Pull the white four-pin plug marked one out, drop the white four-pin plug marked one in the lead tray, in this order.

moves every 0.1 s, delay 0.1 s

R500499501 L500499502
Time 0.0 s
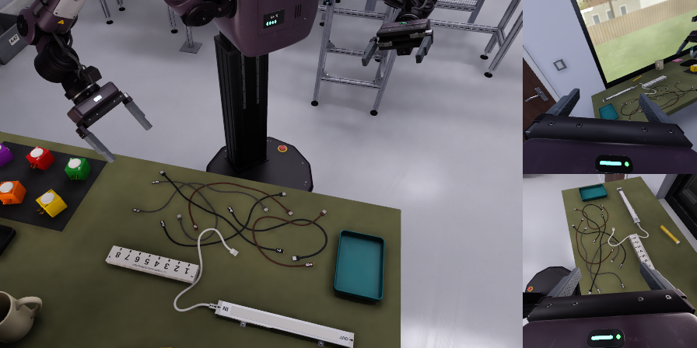C552 R429649388558573464455493411110e442549423 L574619426453507412420540546110e615642557

R501500497e497499503
R504503492499500499500e492497508
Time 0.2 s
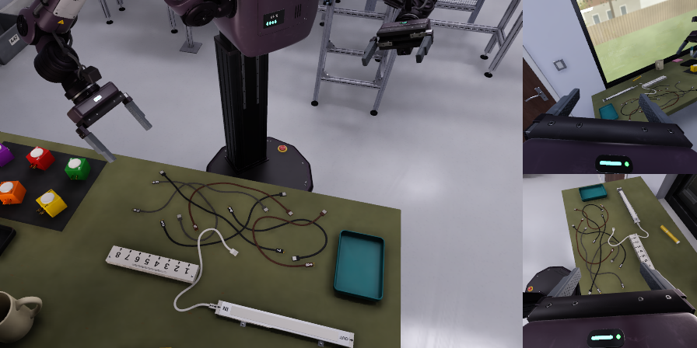C552 R429649388558573464455493411110e442549423 L574619426453507412420540546110e615642557

R507506484499499498500e486497511 L500500501
R510508474499499497494e482500509
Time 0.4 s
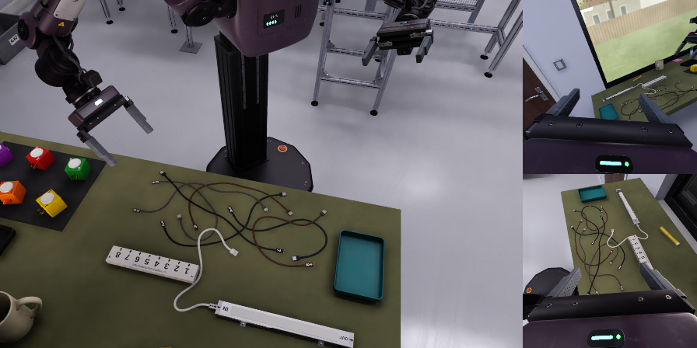C552 R430650385559572464455493411110e440549424 L574619426453507412420539546110e615642557

R513511465498499496500e483507499
R516514459497499496486e484515490
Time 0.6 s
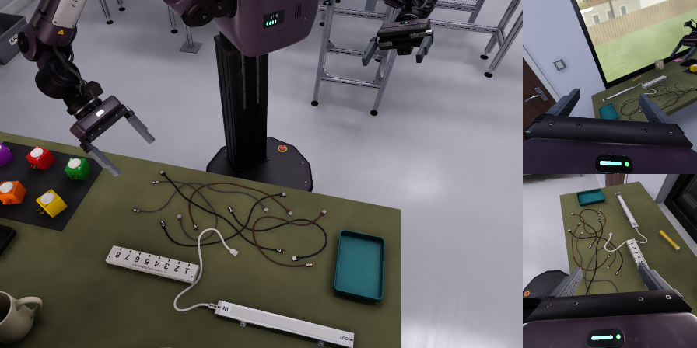C552 R432652381561571464455493411104e436549427 L574619426453507412420540546110e615642557

R517515455498500496500e485519487
R517515454498500496482e485522486
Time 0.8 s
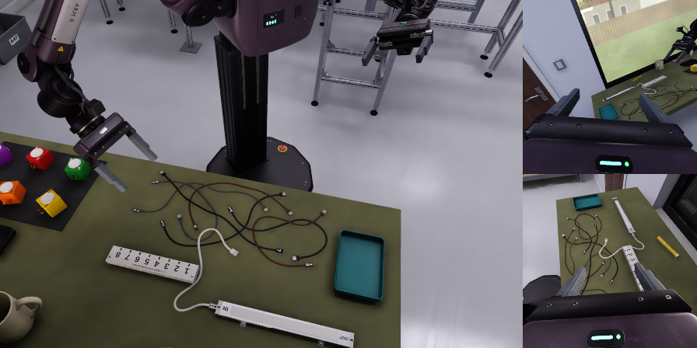C552 R436656369564568464456493410090e432552424 L574619426453507412420539546110e615642557

R517515455497500496500e485525485
R517515455496500496478e485527485
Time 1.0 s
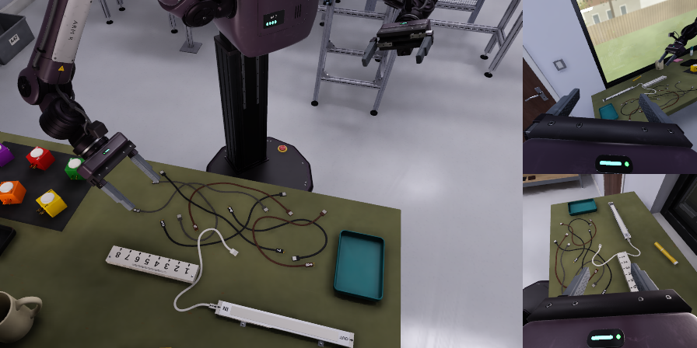C552 R440660358566565463456494410072e429557421 L574619425453507412420539546110e615642557

R516514454496501496500
R516515454496501497480
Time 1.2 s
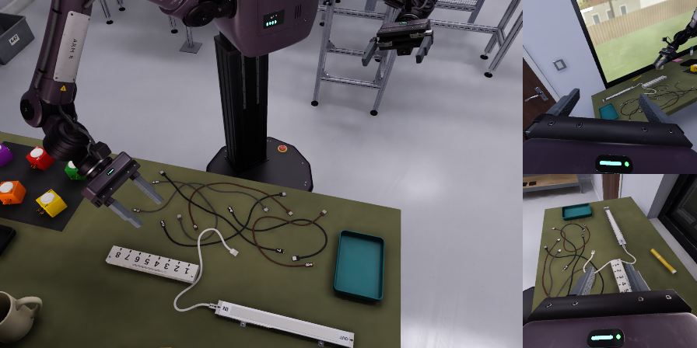C552 R444663348569562462456493410054e425563418 L574619425453507412420540546110e615642557

R515514458496501497500
R513511464496502497500
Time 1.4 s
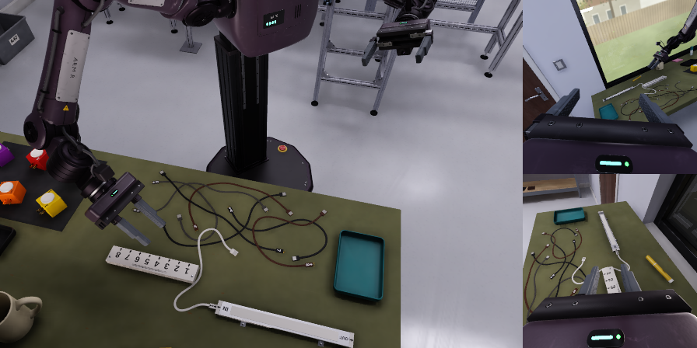C552 R448666337570559460456491411038e422570415 L574619425453507412420540546110e615642557

R511509468496503498492e503525485
R508508472496503499500e523524475
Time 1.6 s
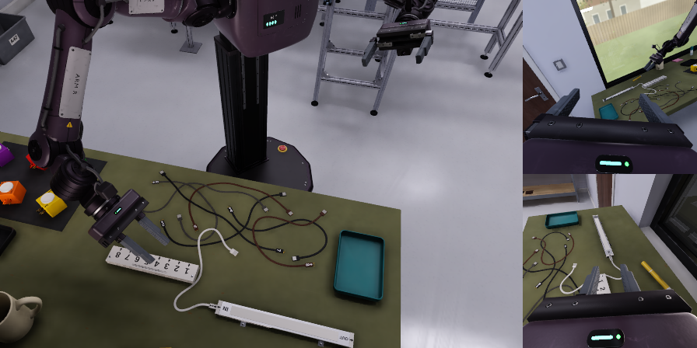C552 R451669329571556457454490412031e421577412 L573619425453507412420540546110e615642557

R508508478e536525470
R510508481498500499500e533528475
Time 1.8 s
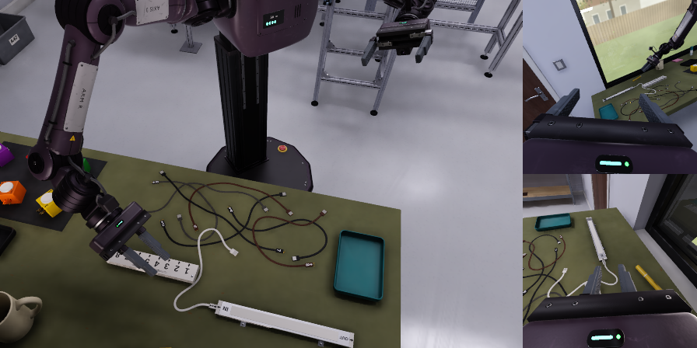C552 R452670324571555455453489413030e425582407 L573619426453507412420540546110e615642557

R510507481498500499500e526528482
R508506482498500499500e520530486
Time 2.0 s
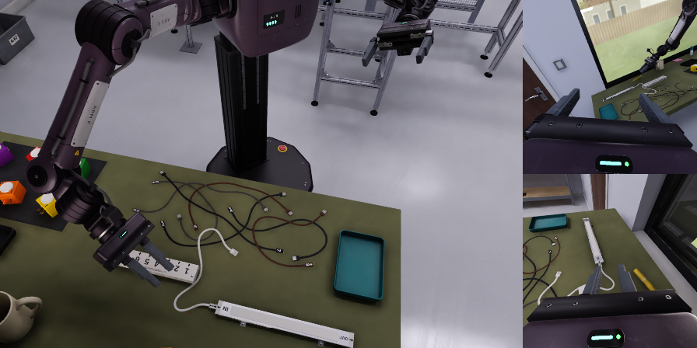C552 R455673319571553454453488413030e432587401 L574619425453507412420539546110e615642557

R509506484497499497500e514533491
R509507486497498496500e509539494
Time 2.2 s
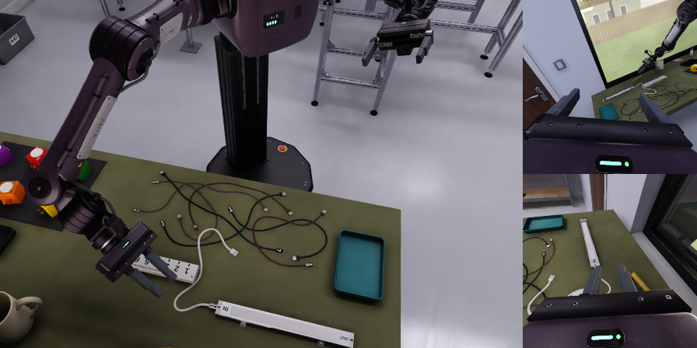C552 R456674314572552453453487413030e437594398 L574619425453507412420540546110e615642557

R509506486497497496500e504543497 Le500501498
R509506486498497496500e496548503
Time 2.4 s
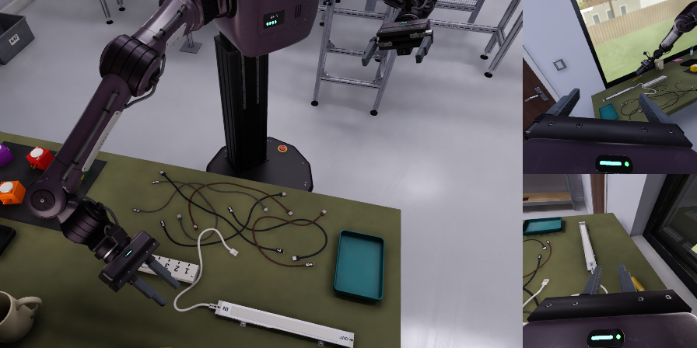C552 R458676312573549454454487412030e439602397 L574619426453507412420540546110e615642557

R511507491499497498500e493543506 Le501500499
R513508500501496501500
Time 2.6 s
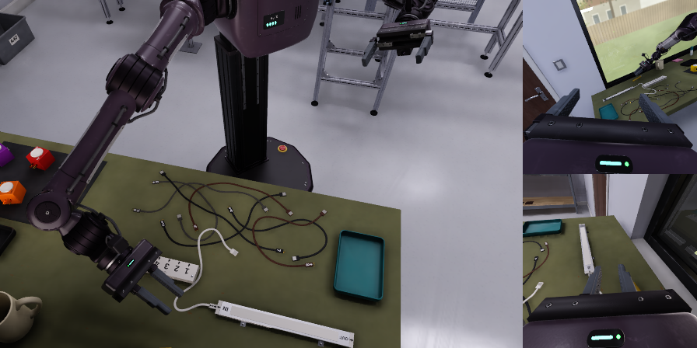C552 R460678308576547455456487411030e438612397 L574619425453507412420539546110e615643557

R514509505503496503500
R511509504503496504500
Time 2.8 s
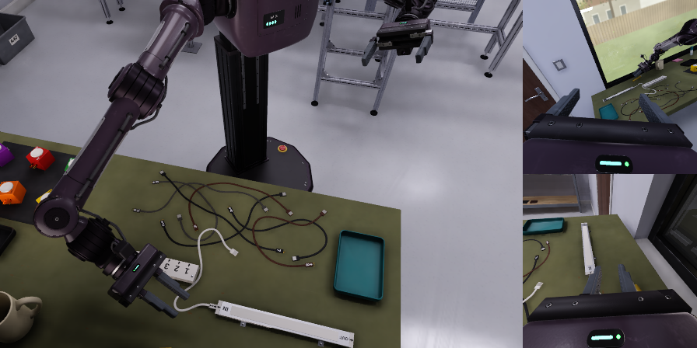C552 R463680308577548459459488410030e437618398 L573619425453507412420540546110e615642557

R512510506504495505500e497512504
R515515512507493507500e510498496
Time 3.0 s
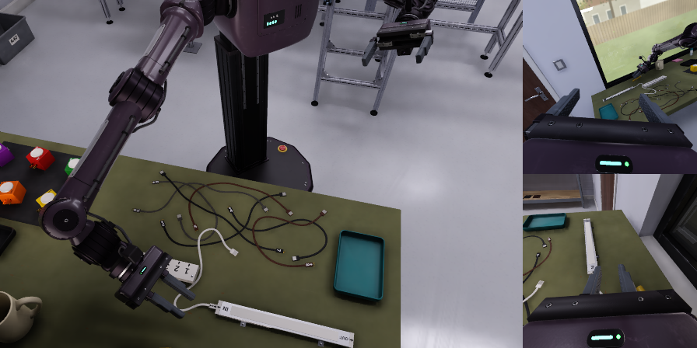C552 R466683308577552462462489408030e435623400 L574619426453507412420539546110e615642557

R520518517510491510500e521492491
R519518517510492512500e524493492
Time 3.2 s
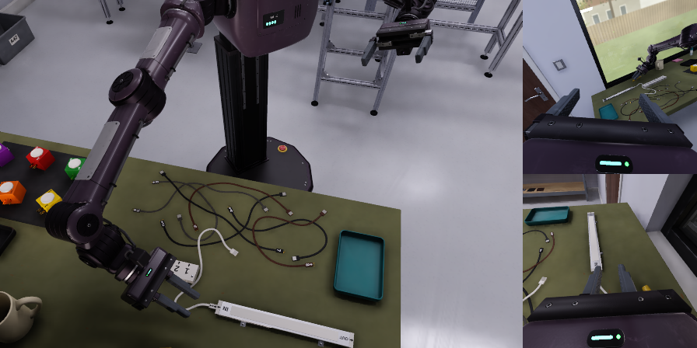C552 R469686310576558469467493406030e436623400 L573619425453507412420540546110e615642557

R513513513508494510500e520495494
R507508510505496507500e514497496
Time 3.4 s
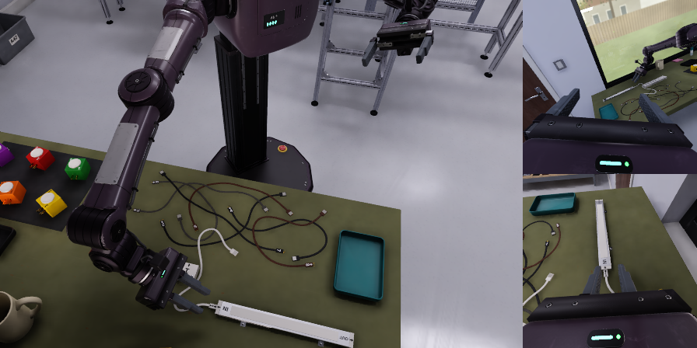C552 R473690313572566478473497404030e442621398 L574619425453507412420539546110e615642557

R504505508503497505500e510499498
R501502505e506500499
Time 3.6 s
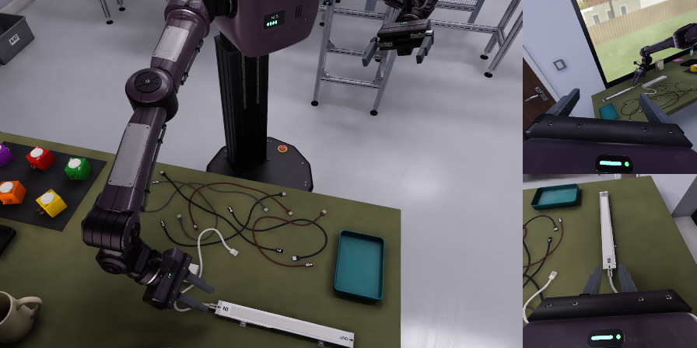C552 R474692315569570483476499403030e445620397 L574619425453507412420539546110e615642557

Re502500500
hold
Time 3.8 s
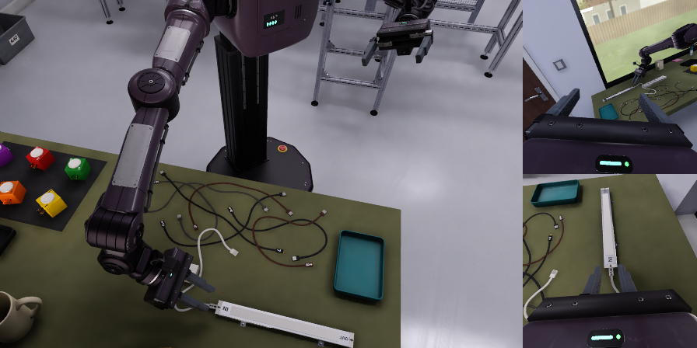C552 R474693315568571484477500403030e446620396 L574619425453507412420540546110e615642557

hold
hold
hold
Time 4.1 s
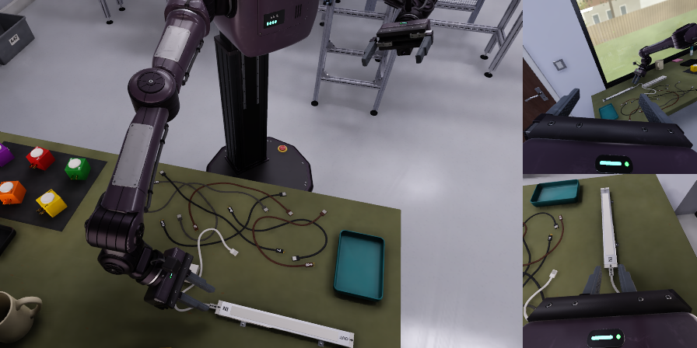C552 R474693315568571484477500403030e446620396 L574619425453507412420539546110e615642557

R500498503
R501498505
hold
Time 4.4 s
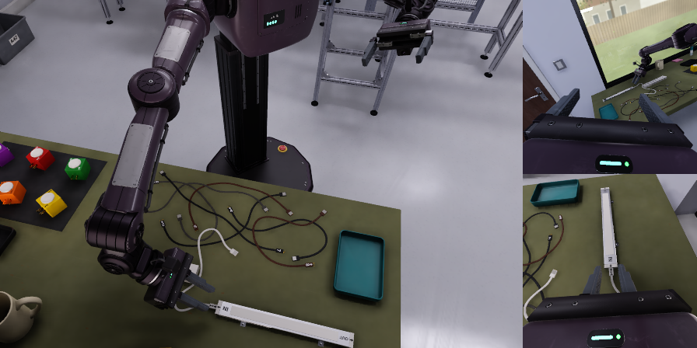C552 R474693316568571484477500403030e446620396 L574619425453507412420539546110e615642557

hold
hold
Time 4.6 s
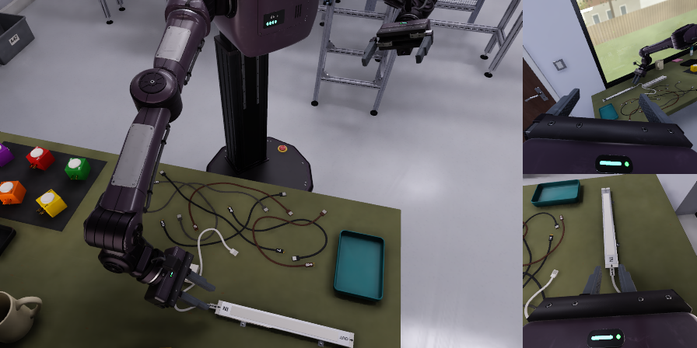C552 R474693316568571484477500403030e447620396 L574619425453507412420539546110e615642557

R501502501e498502501
R502507500e499505502
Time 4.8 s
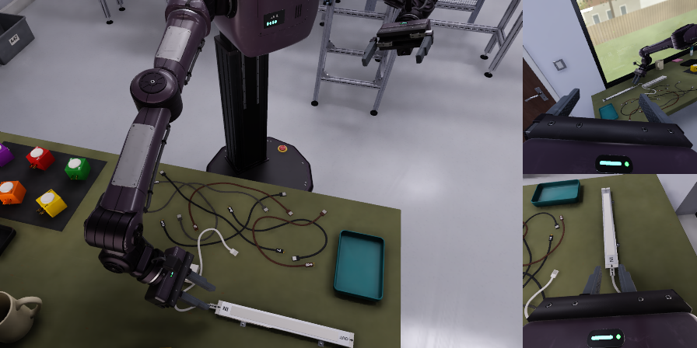C552 R474693316568571484477500403030e447620396 L574619425453507412420539546110e615642557

R503512500501499500500e502506500
R505514499e507508501
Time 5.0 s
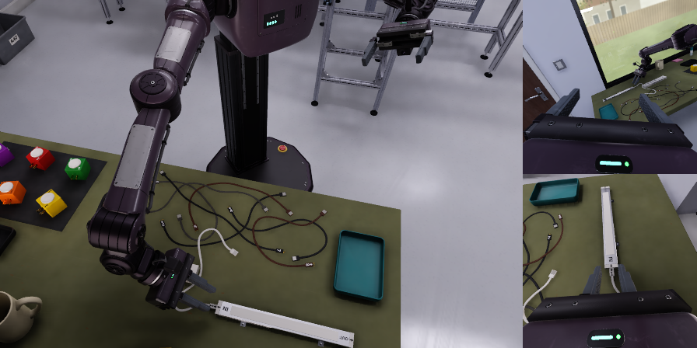C552 R475694316568571484477500403030e447621397 L574619425453507412420539546110e615642557

R505513501e509509501
R503509501e508508501
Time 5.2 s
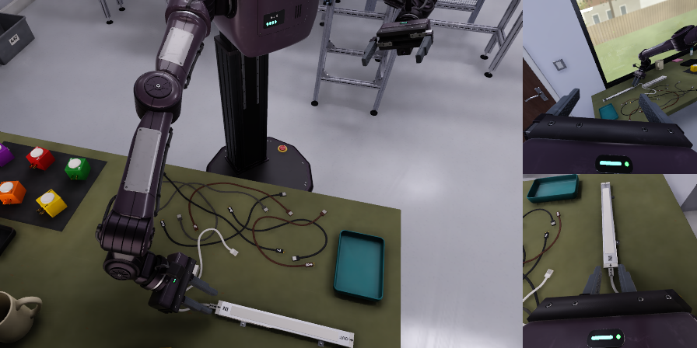C552 R475697315569571485478501402030e448623397 L574619425453507412420540546110e615642557

R502505501
hold
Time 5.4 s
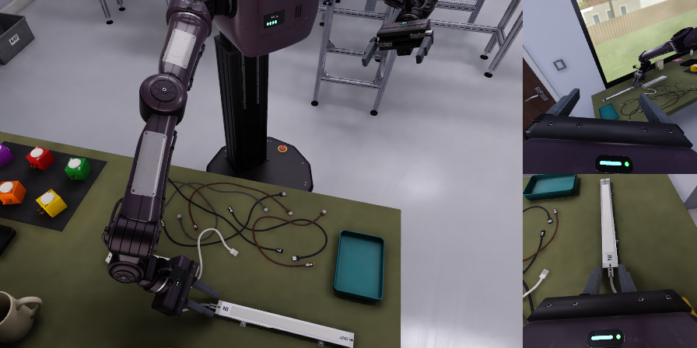C552 R476700315569571485478501402030e450624397 L574619425453507412420539546110e615642557

hold
R500498503500500501470
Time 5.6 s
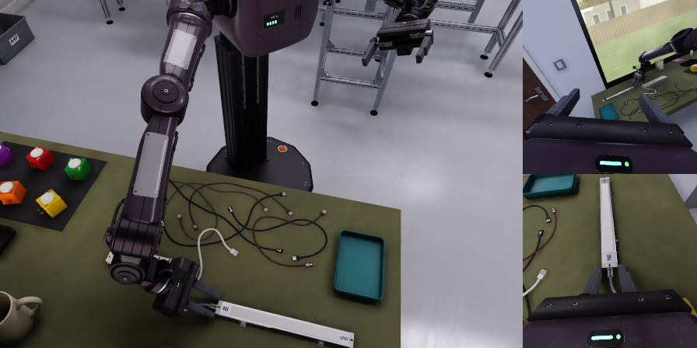C552 R477701315569571485478501402030e450625397 L574619425453507412420540546110e615642557

hold
hold
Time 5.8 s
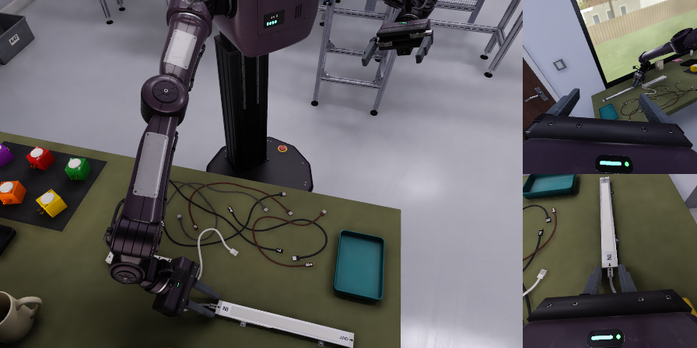C552 R476701315568572485478501402030e450625397 L574619425453507412420540546110e615642557

hold
hold
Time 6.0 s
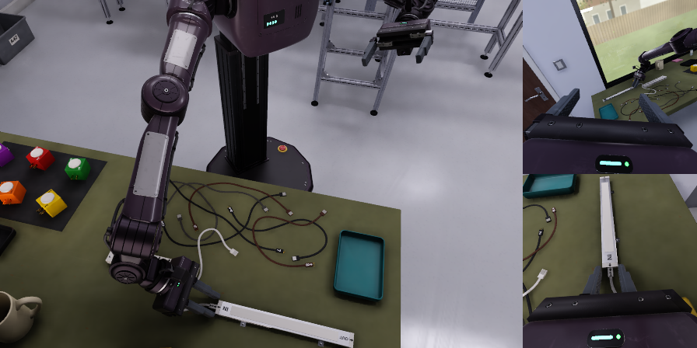C552 R476701315568572485478501402030e450624397 L574619425453507412420539546110e615642557

hold
hold
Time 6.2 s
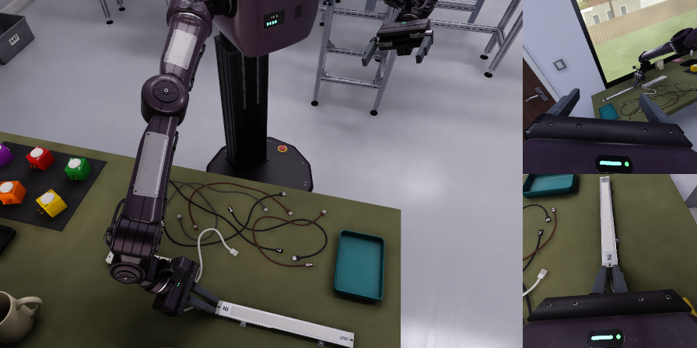C552 R476701315568572485478501402009e450624397 L574619425453507412420539546110e615642557

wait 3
R498499502
R496499503e504503500
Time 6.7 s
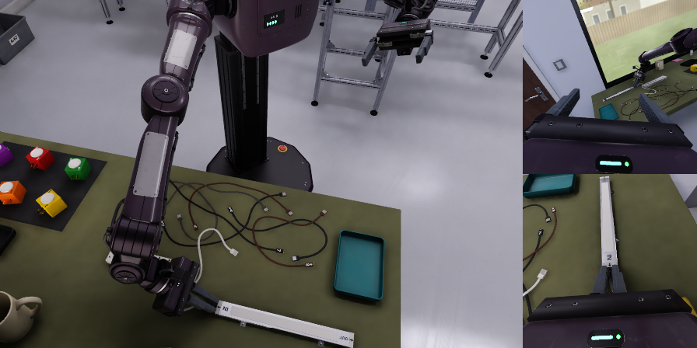C552 R476701315568572485478501402009e450624397 L574619425453507412420540546110e615642557

R493499504e506504500
R490498504e504503501
